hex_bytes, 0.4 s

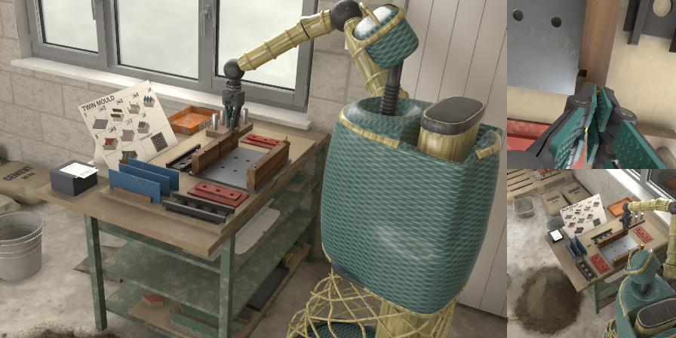R -48 775 2036, 0 100 0, -83 0 56, 4. Base. Camera 1654, 2 43 90, 100 -5 0

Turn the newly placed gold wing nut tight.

80080080080C811A4CFFF800800800
